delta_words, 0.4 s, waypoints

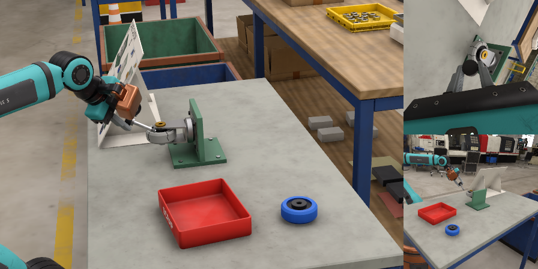R -221 621 1580, 48 75 45, 39 -65 66, 31. Camera 763, -2 39 92, 100 6 0

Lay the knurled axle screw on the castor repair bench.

R left 33 down 70 near 30 tipnear 33 ccw 37 tipright 18 close 31
